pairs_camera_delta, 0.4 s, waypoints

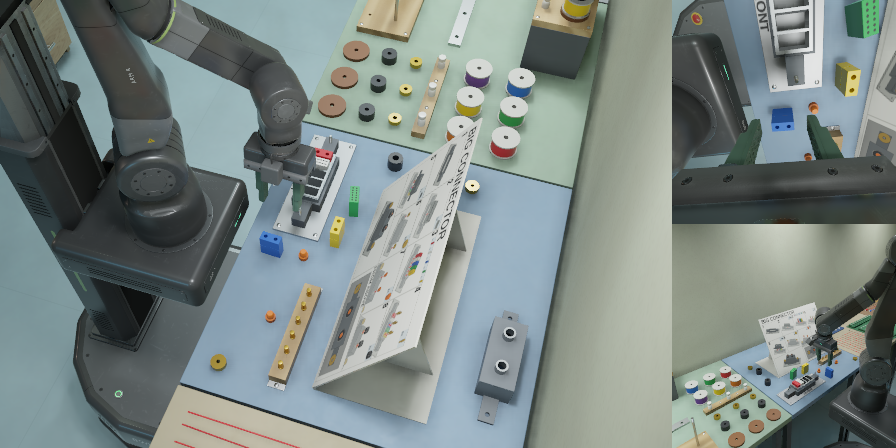R -97 -45 1326, -5 66 75, 94 28 -19, 52. Base. Camera 1188, 0 -56 -83

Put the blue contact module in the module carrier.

position x=-20 y=+51 z=+4 rotation rx=+7.5 ry=+2.5 rz=-1.2 | base forward=+0 left=+0 turn_left=+0.0
